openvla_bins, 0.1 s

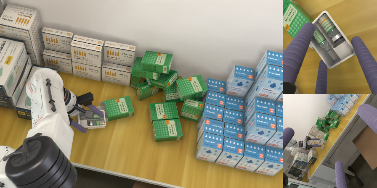R -83 558 775, 50 -68 54, 84 53 -12, 116. L -175 79 1289, 39 41 82, -32 90 -30, 71. Camera 1234, 9 -51 -85

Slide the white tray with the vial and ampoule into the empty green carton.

128 128 128 128 128 128 255 118 122 132 128 124 122 146
